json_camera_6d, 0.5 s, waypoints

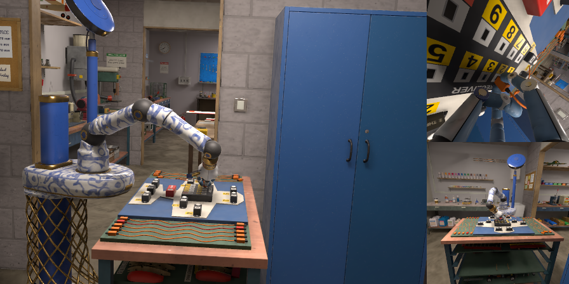R -35 190 1852, -12 63 77, 3 -77 64, 23, tips 0 29 102, 15 5 149, -12 5 148. Base. Camera 555, 4 -99 -15
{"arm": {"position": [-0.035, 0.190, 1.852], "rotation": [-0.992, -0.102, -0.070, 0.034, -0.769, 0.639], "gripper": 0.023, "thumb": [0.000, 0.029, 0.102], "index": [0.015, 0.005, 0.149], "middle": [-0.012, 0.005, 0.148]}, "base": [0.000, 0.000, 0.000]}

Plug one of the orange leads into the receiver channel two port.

{"arm": {"position": [-0.034, 0.195, 1.855], "rotation": [-0.992, -0.102, -0.071, 0.034, -0.768, 0.639], "gripper": 0.008, "thumb": [0.000, 0.029, 0.102], "index": [0.000, 0.001, 0.142], "middle": [0.001, 0.002, 0.141]}, "base": [0.000, 0.000, 0.000]}
